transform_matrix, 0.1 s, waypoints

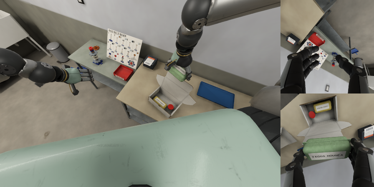R 436 -292 366, 14 -27 -95, 89 45 0, 120, tips 0 -71 146, 23 70 148, 0 67 148, -23 67 147. L 518 251 313, 50 -19 -84, -1 97 -23, 44, tips 0 32 145, 23 -31 147, 0 -30 146, -23 -30 146. Base. Head -11 62. Camera 118 -11 770, 46 -9 -88, -18 -98 0
right matrix: -0.431 0.891 0.140 0.436 0.850 0.453 -0.268 -0.292 -0.303 0.003 -0.953 0.366; gripper: 0.120; thumb: 0.000 -0.071 0.146; index: 0.023 0.070 0.148; middle: 0.000 0.067 0.148; ring: -0.023 0.067 0.147
left matrix: -0.864 -0.009 0.503 0.518 -0.121 0.974 -0.190 0.251 -0.488 -0.225 -0.843 0.313; gripper: 0.044; thumb: 0.000 0.032 0.145; index: 0.023 -0.031 0.147; middle: 0.000 -0.030 0.146; ring: -0.023 -0.030 0.146
base: 0.000 0.000 0.000
head: -0.185 1.081

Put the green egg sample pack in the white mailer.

right matrix: -0.528 0.832 0.169 0.412 0.793 0.554 -0.253 -0.267 -0.304 0.000 -0.953 0.248; gripper: 0.105; thumb: 0.000 -0.065 0.148; index: 0.023 0.066 0.149; middle: 0.000 0.063 0.149; ring: -0.023 0.061 0.149
left matrix: -0.867 -0.008 0.499 0.519 -0.118 0.975 -0.190 0.251 -0.485 -0.223 -0.846 0.313; gripper: 0.045
head: -0.194 1.074
